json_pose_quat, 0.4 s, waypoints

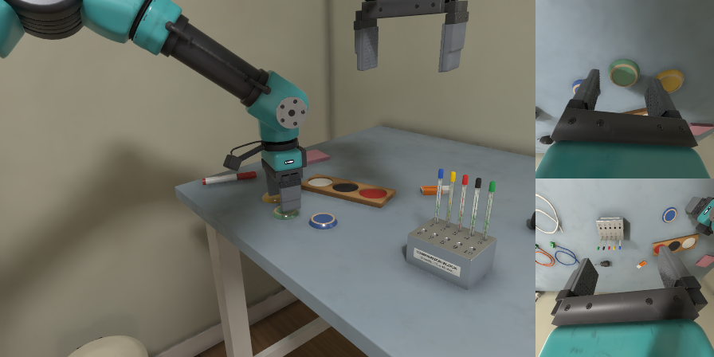R 699 -230 304, 0 0 -100, 0 100 0, 94. L 732 24 39, 0 -1 -100, 49 87 -1, 71. Camera 223 -444 359, 66 65 -37, 68 -73 -8
{"right": {"position": [0.699, -0.230, 0.304], "rotation": [0.000, 0.000, 1.000, 0.000], "gripper": 0.094}, "left": {"position": [0.732, 0.024, 0.039], "rotation": [0.002, -0.256, -0.967, 0.004], "gripper": 0.071}}

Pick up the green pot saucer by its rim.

{"left": {"position": [0.733, 0.022, 0.013]}}
